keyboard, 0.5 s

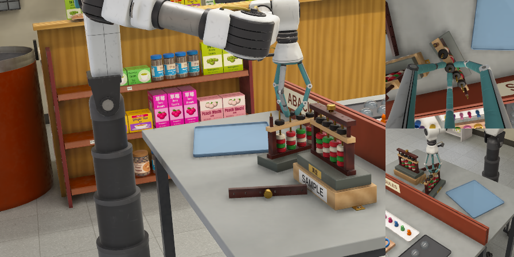R 244 466 1720, 0 100 -1, 50 1 87, 22, tips 0 -16 199, 15 9 199, -16 9 199. Base. Camera 1468, -2 28 96, 100 8 0

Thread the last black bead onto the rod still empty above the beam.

> a1 f7 x15
